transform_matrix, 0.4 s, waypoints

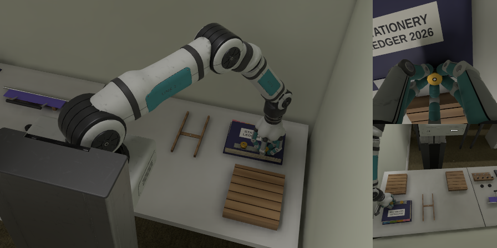R 563 -388 54, 0 1 -100, -92 -40 -1, 21, tips 0 -18 146, 17 -5 147, 10 15 146, -12 15 146, -17 -7 147. Base. Camera -487 -351 1135, 70 18 -69, 27 -96 2
matrix: 0.402 -0.916 0.003 0.563 -0.916 -0.402 0.006 -0.388 -0.004 -0.005 -1.000 0.054; gripper: 0.021; thumb: 0.000 -0.018 0.146; index: 0.017 -0.005 0.147; middle: 0.010 0.015 0.146; ring: -0.012 0.015 0.146; little: -0.017 -0.007 0.147
base: 0.000 0.000 0.000

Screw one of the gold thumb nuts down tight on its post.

matrix: -0.326 -0.946 0.004 0.563 -0.945 0.326 0.005 -0.388 -0.006 -0.002 -1.000 0.054; gripper: 0.020; thumb: 0.000 -0.019 0.146; index: 0.018 -0.005 0.147; ring: -0.012 0.015 0.147
base: 0.000 0.000 -0.001
